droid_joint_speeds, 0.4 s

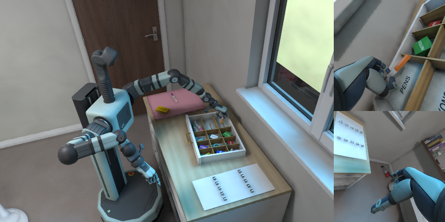R joints 160 64 38 129 72 7 -20, 441 -331 992, 1 0 -100, 97 -25 1, 61, tips 13 -11 103, 12 90 104, 5 37 62, -8 34 55. L joints 113 23 -17 70 -20 3 -12, 641 433 817, 14 1 -99, -99 -10 -14, 4, tips 14 -27 90, 15 -49 91, 6 -37 56, -8 -35 50. Torso joints 671. Base. Camera 886 -1030 2025, -33 72 -60, 93 36 -9

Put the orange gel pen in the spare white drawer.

[0.00, 0.00, 0.00, 0.00, 0.00, 0.00, 0.00, 0.24, 0.000, 0.000, 0.000, 0.000, 0.000, 0.000, 0.000, 0.000, 0.000, 0.000, 0.000, 0.000, -0.04, 0.00, 0.01, -0.02, 0.00, 0.01, 0.00, 1.00, 0.000, 0.000, 0.000, 0.000, 0.000, 0.000, 0.000, 0.000, 0.000, 0.000, 0.000, 0.000, 0.000, 0.000, 0.000, 0.000]
